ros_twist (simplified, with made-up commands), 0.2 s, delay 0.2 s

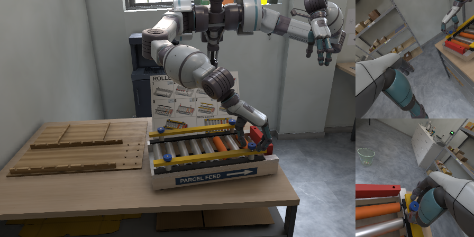R 916 -2 987, -5 2 -100, 47 88 0, 35, tips 22 30 153, 34 85 155, 9 86 154. L 524 378 1180, 0 0 -100, -100 0 0, 119, tips 21 14 152, 30 -130 154, 6 -130 154. Base. Camera 1812 -271 1512, -91 1 -42, 4 100 -5

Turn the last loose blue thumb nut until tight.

right_twist: {linear: {x: 0.059, y: -0.012, z: 0.010}, angular: {x: 0.11, y: -0.16, z: 0.00}}
right_gripper: {position: 0.035}
right_thumb: {thumb_x: 0.000, thumb_y: 0.000, thumb_z: 0.000}
right_index: {index_x: 0.000, index_y: 0.000, index_z: 0.000}
right_middle: {middle_x: 0.000, middle_y: 0.000, middle_z: 0.000}
left_twist: {linear: {x: 0.000, y: 0.000, z: 0.000}, angular: {x: 0.00, y: 0.00, z: 0.00}}
left_gripper: {position: 0.119}
left_thumb: {thumb_x: 0.000, thumb_y: 0.000, thumb_z: 0.000}
left_index: {index_x: 0.000, index_y: 0.000, index_z: 0.000}
left_middle: {middle_x: 0.000, middle_y: 0.000, middle_z: 0.000}
cmd_vel: {linear: {x: 0.000, y: 0.000}, angular: {z: 0.00}}
